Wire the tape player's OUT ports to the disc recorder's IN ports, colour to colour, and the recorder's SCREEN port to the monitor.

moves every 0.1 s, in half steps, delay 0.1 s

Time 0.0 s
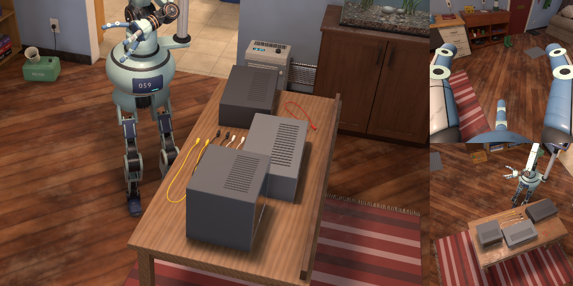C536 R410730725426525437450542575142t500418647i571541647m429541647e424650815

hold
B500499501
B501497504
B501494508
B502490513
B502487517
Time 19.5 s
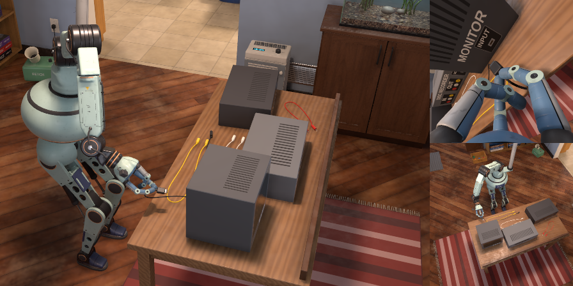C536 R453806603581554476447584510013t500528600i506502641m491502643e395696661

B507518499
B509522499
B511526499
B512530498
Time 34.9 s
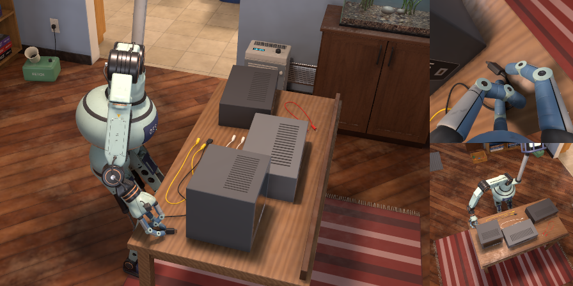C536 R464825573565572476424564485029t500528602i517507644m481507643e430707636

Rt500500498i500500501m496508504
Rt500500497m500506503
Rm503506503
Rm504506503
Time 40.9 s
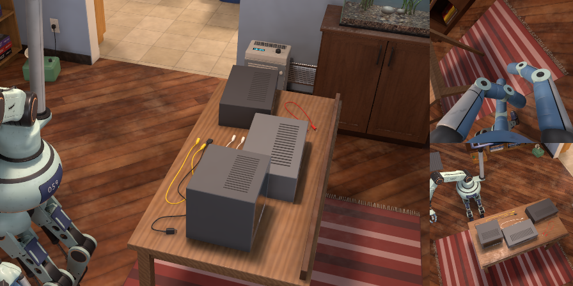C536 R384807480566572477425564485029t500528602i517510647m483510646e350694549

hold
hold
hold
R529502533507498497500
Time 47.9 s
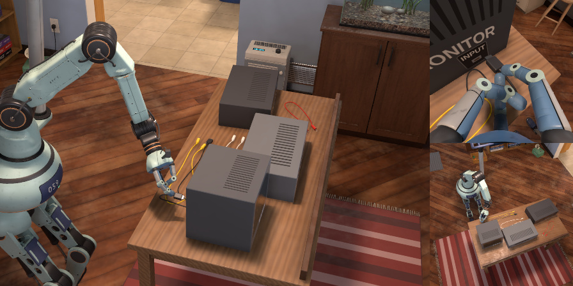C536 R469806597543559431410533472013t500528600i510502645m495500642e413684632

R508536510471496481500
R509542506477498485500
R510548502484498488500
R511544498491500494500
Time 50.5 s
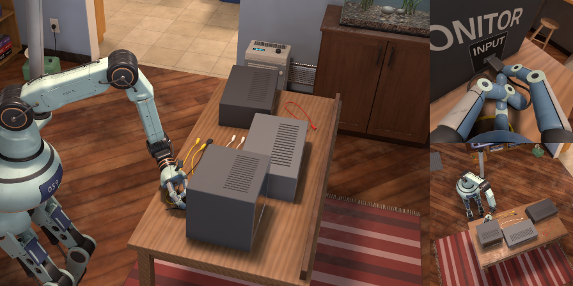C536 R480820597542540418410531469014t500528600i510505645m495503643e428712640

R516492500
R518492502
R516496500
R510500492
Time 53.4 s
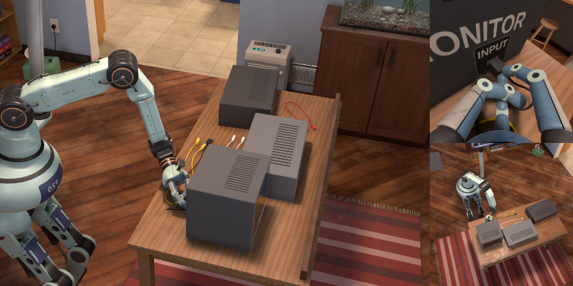C536 R481819597542540418410531469014t500528602i510503644m495505643e428712640

R505502495t500500498
Rt500500499i490498496
Rm512494492
Rt500500501i505503499m493504503
Ri507504499m488507504
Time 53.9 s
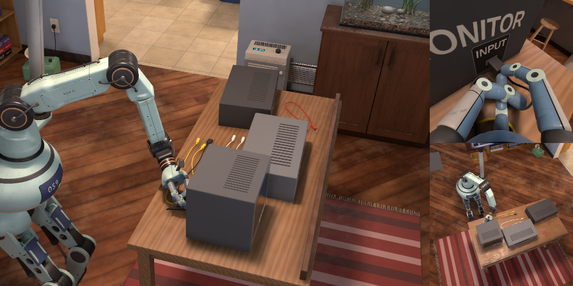C536 R481819597542539418410531469013t500528601i510502644m495503642e428712640

Rt500500501i508504499m487507505
Ri508504499m485507506
Rt500499498i509507501m498500501
Ri512510503m505497500
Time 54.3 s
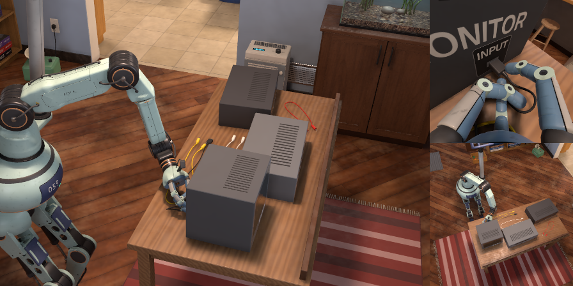C536 R482819597543540419410531468030t500528602i519506642m482511648e428712639

Ri511510504m507496499
Rm506497499
hold
Rt500501501
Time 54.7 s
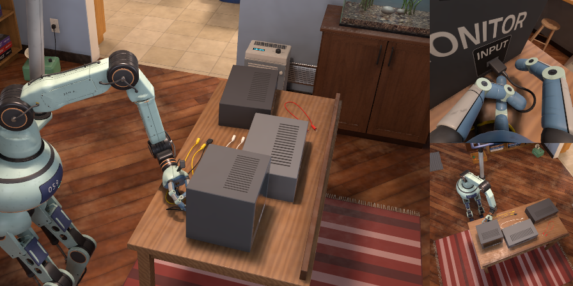C536 R482819597543540419410531468034t500527600i530517646m489507647e428712639

hold
Rt500501502
hold
R500494502502498500500t500500501
R492464519505494503500
R484432535509490506500
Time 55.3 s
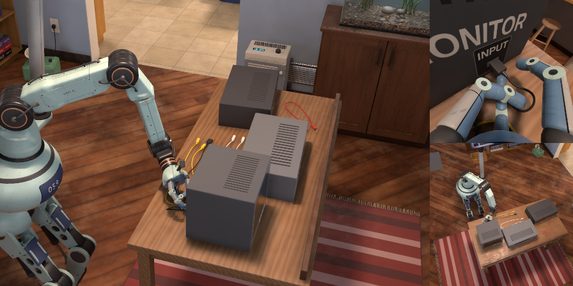C536 R481818597543541420411531467035t500529602i531517646m489506647e428711639

R485426548516488512500m501498499
R494440554523486515500m500499500
R506454563525482516500
R513468569527478516500
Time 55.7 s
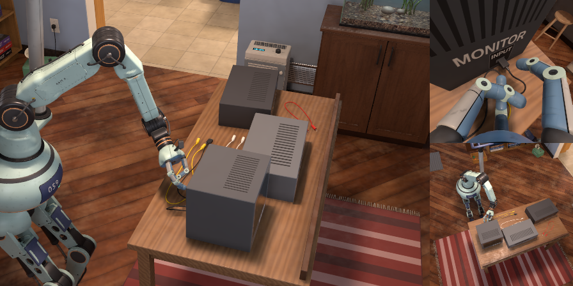C536 R479804609547555431412528462034t500528602i531517646m490505646e418692641

R519482570525478516500
R521490568526476514500
R523496569526476512500
R523496569524476512500
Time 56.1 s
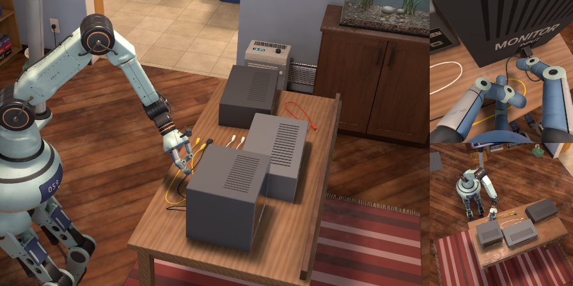C536 R484801625550571451416526452035t500529602i531517646m490506647e410682640

R521496570524472510500
R517498569524472510500
R517498569523472507500
R515498569523470505500
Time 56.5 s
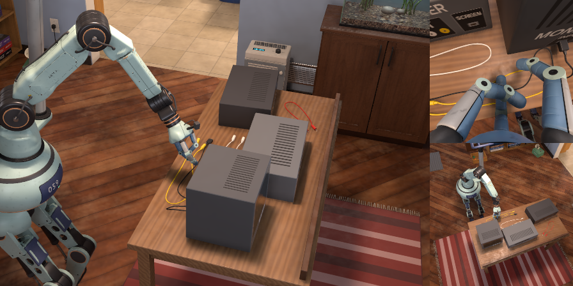C536 R488801641552582474425530442034t500528602i531517646m490506647e408679640

R513498571523470505500
R511498570521470505500
R509500568522470503500
R509500568522470501500
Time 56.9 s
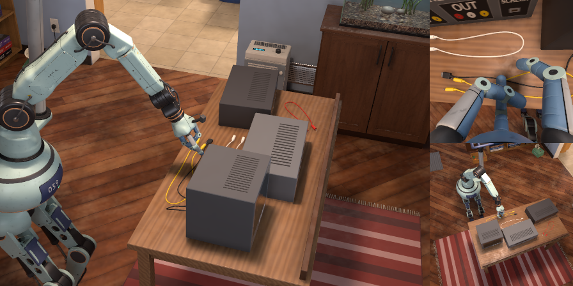C536 R491800657552585500438538431035t500529602i531517646m490506647e407678640

R509500570523470499500
R508502572523470499500
R509502570521470497500
R512502566522470493500
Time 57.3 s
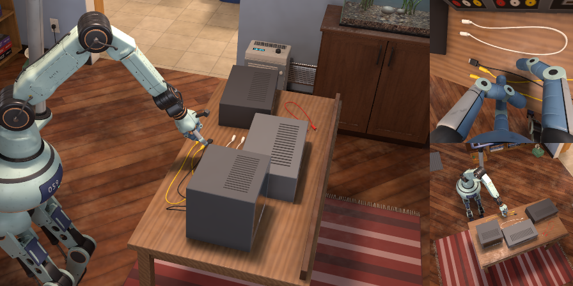C536 R492800673550583525454549426035t500529602i531517646m490506647e409680640

R510508564522472493500
R511516562522472493500
R512536558522474493500
R513558550522476493500
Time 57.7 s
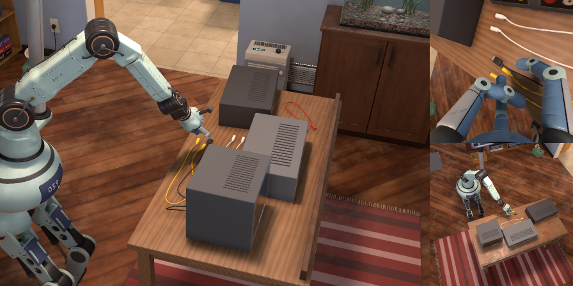C536 R494803688546575548473563427034t500528602i531517646m490506647e413686642

R512580536520480494500
R510586521517486498500
R505558507
R500522500504498499500
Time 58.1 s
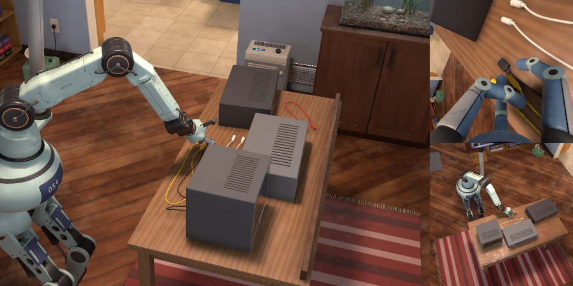C536 R497818696541566562483573433035t500529602i531517646m490506647e424702643

hold
hold
hold
hold
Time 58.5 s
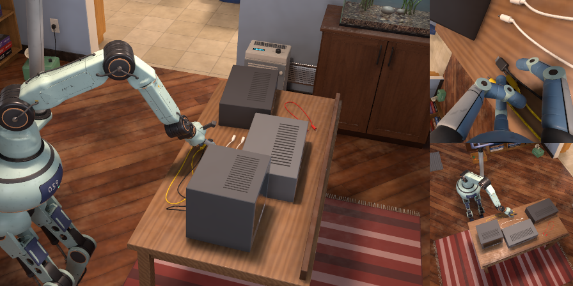C536 R497819696541565563484574434034t500528602i531517646m490506647e425705643

R500502500
hold
hold
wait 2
Ri492496500m492505499
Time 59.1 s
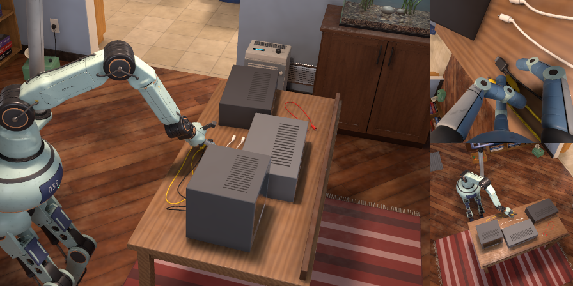C536 R497819696541565563484574434034t500528602i531517646m490506647e425705643

Rm493505499
Rm492505500
Rm492505501
hold
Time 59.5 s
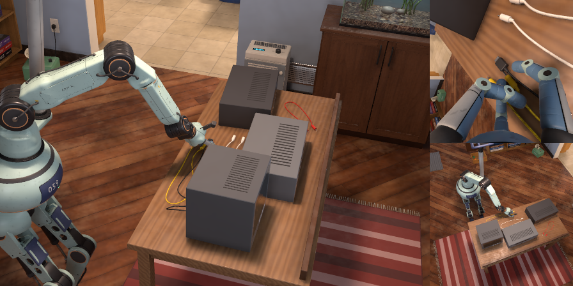C536 R497819696541565563484574434035t500529602i524514646m482510646e425705643

hold
hold
hold
hold
R511498531
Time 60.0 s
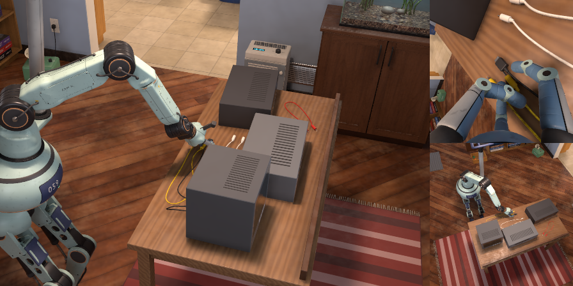C536 R497819696541565563484574434038t500528602i523513646m477513647e425705643

R520498558
R513510544
R505520513
R500520500
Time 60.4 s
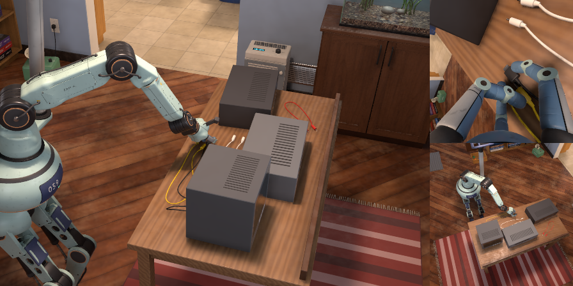C536 R499821704541566563484573434038t500529602i523513646m477513647e425708647

R502512498
R513508495m497504501
R527506490m495508502
R532504485m493510502
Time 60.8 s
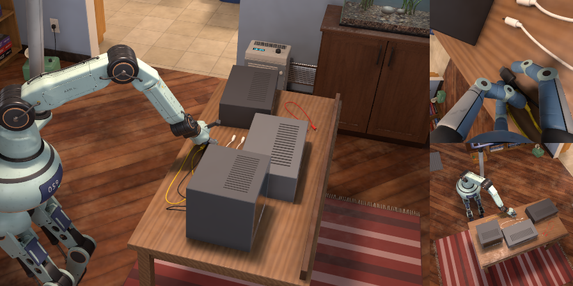C536 R501823703541566563484573434037t500529602i523513646m478512646e427711647

R532498485m496505501
Rm500501500
R501498496m504497499
R488496479m508494499
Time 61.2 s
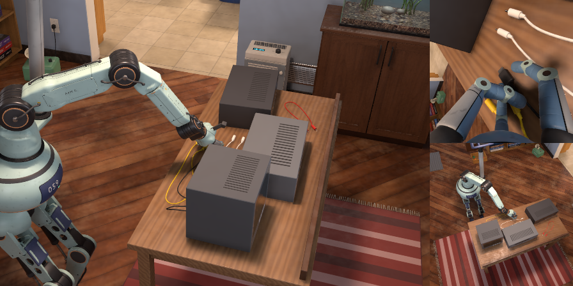C536 R506823701541566563484574434041t500528602i523513646m474516647e428714645

R483494459m505495499
R487494468m501499500
hold
Rm498502500
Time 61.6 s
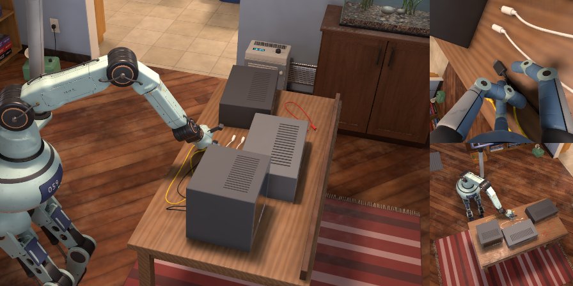C536 R504822695542565563484574434037t500529602i523513646m479511646e427710642

Rm497503500
Rm496505500
Rm495505501
Rm496505501
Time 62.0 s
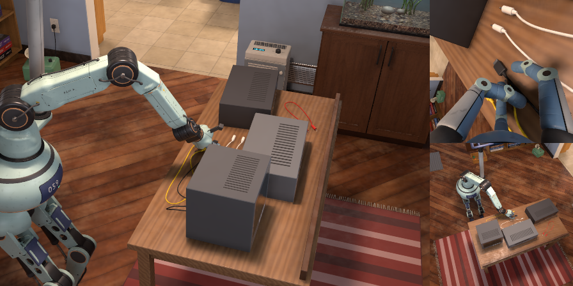C536 R504822695541565563484574434039t500528602i523513646m476514646e427710642

Rm498504502
Rm502501501
Rm505498501
Rm507495499
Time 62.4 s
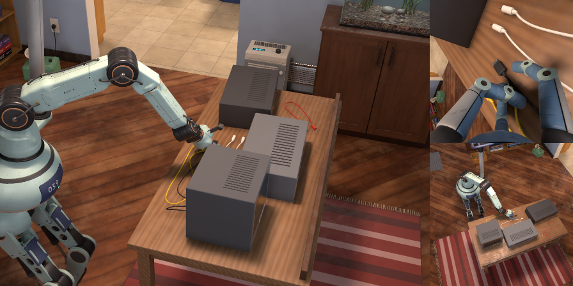C536 R504822695541565563484574434041t500529602i523513646m475517648e427710642

Rm503497499
Rm500499499
hold
Ri492495501m506496500
hold
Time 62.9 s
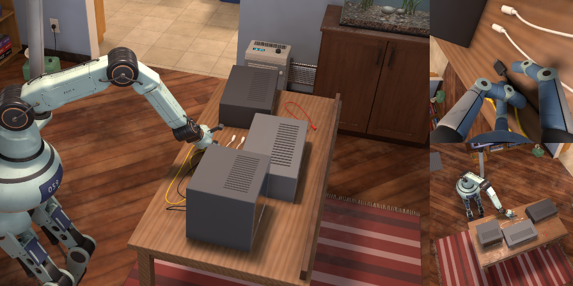C536 R504822695541565563484574434038t500528602i523513646m478513647e427710642

Ri493496500
hold
hold
hold
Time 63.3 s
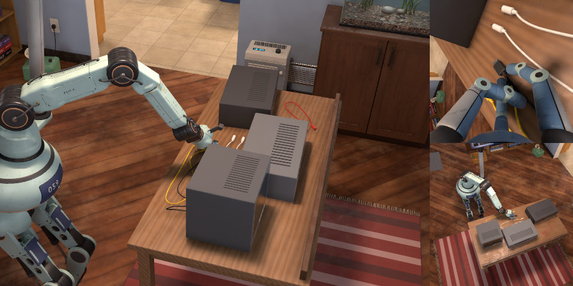C536 R504822695541565563484574434027t500528602i515509647m485509647e427710642

hold
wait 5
R497508505496508501500
R493518511493514503500
R496520509495512503500
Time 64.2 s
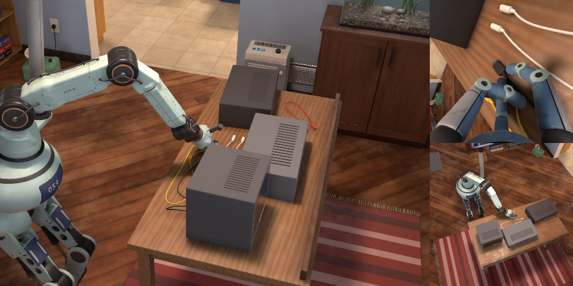C536 R503823696543567560481572433026t500528602i515509647m485509647e427710643

R499518506
R502510502
hold
Rm497506502
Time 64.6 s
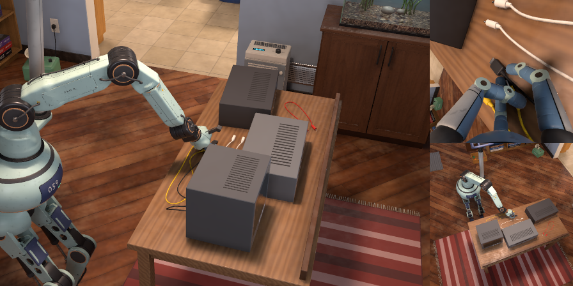C536 R503826696545568558478571433024t500528602i515509647m487506645e427711645

Rm496509503
Rm494512504
R500506502m493514505
R500510502m491516505
Rm490517505
Rm488518505
Rm488519505
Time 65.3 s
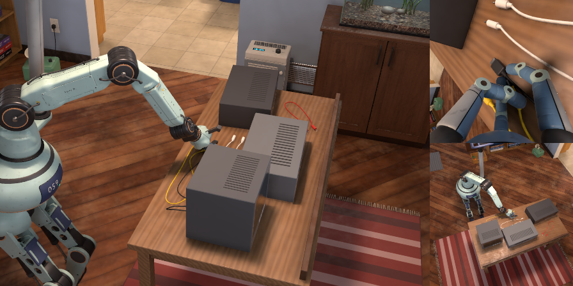C536 R503825697545568558478571433024t500528602i515509647m487507646e427711645

hold
Ri492495500m493511504
Ri486492493m507498500
Ri485492492m514494494
Ri488493492
Ri484494489m511497494
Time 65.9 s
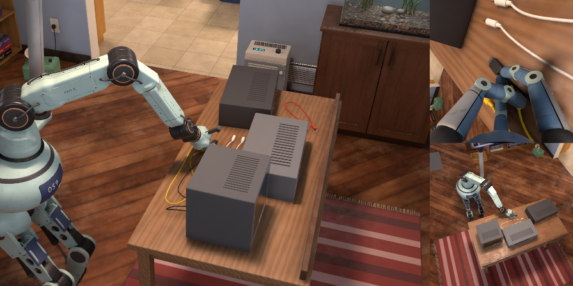C536 R503826697545568558478571433015t500529602i507502644m490503645e427712646

Rm511497494
Rt500500498i485497490m512497494
Rt500499498i486499492m513497494
Rm514497493
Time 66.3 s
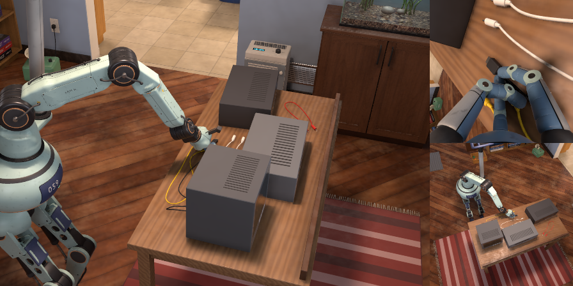C536 R503827697545568558478571433013t500528602i505499642m490501644e427712646

Rm514496493
hold
hold
R500462500497508503500
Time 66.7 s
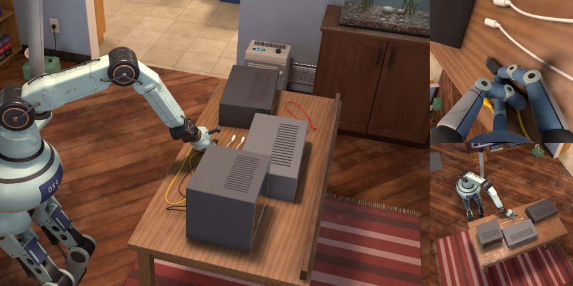C536 R503827697545568558478571433012t500527600i505499642m490500645e427712646

R500424500494516507500
R500412498492524508500
R501422494492528510500
R502434482493530511500
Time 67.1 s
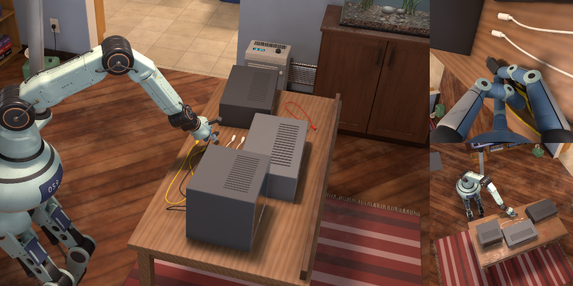C536 R503814696548572550468568434012t500527600i505499642m491500645e422700647

R503446470494532509500
R501462459492534506500
R502476453493534505500
R504488448492534506500
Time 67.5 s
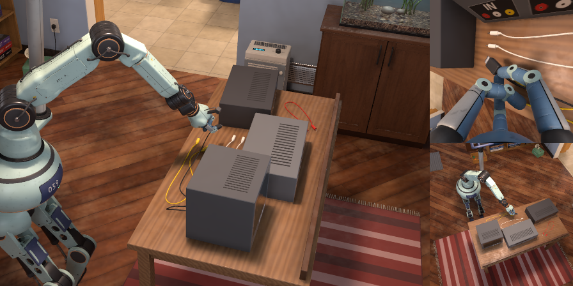C536 R504802690553577534448562441012t500527600i505499642m490500645e415689647

R505496444493536505500
R503500443493536503500
R502500445494534499500
R503500449495532497500
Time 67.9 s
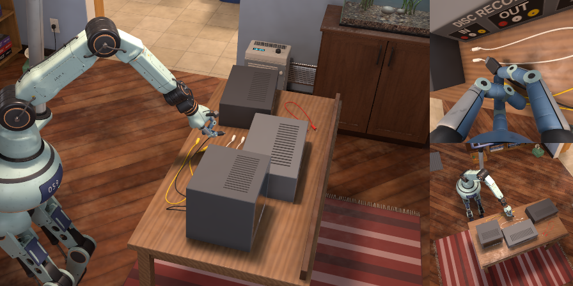C536 R505800677557581515432557454012t500527600i505499642m491500645e413686646

R504500448495534497500
R504502448495534495500
R504502448495534493500
R504504448495534493500
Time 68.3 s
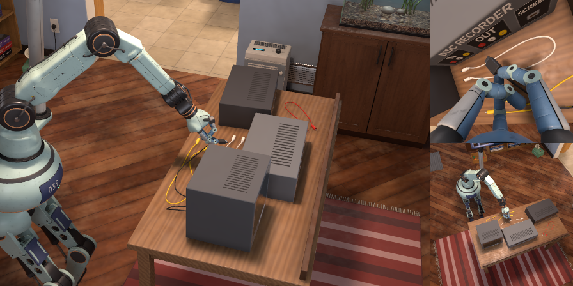C536 R506800665561579498424558470012t500527600i505499642m491500645e413686645

R504506448496532491500
R505512450496532489500
R507520450497532487500
R512532458497530485500
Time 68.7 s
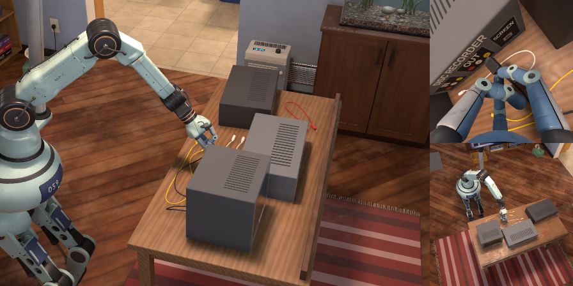C536 R507802653564574480423563488012t500527600i505499642m491500645e414688645

R514544466497528485500
R515556477497524485500
R516560485496518489500
R514552493497510493500
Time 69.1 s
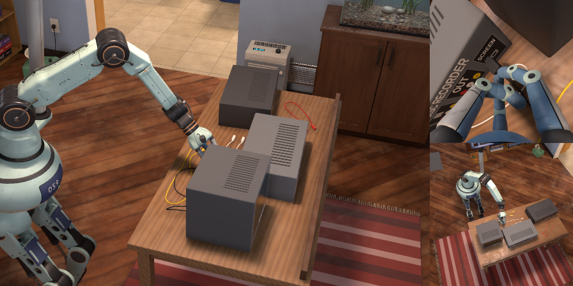C536 R510810644566567465429571502012t500527600i505499642m491500645e420698648

R511538496
R504520499500500500500
R500506500
hold
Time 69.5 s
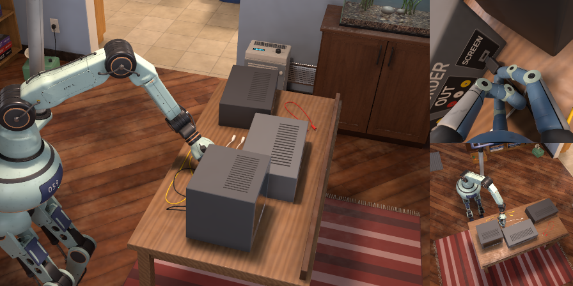C536 R512819643566565461431573505012t500527600i505499642m491500645e424707649

hold
R509500498499498504500
R515498495500498508500
R515498495
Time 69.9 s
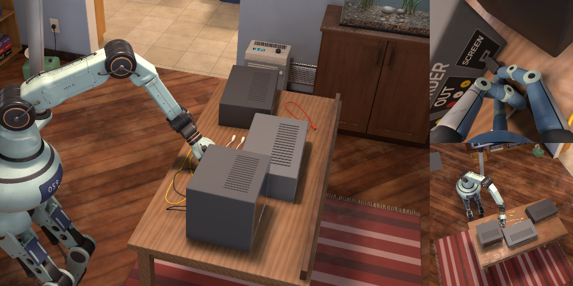C536 R513819643565566462430571504012t500527600i505499642m491500645e425707649

R511498496
R511500498
R513498497
R513498495
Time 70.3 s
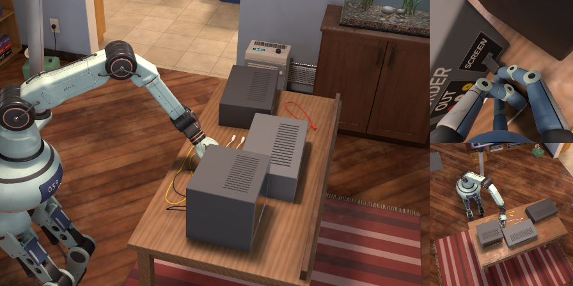C536 R515819642564567462429570504012t500527600i505500642m491501645e425708648

R515498495
R515498495i486495491m513494493
Rm512492492
Rt500501501
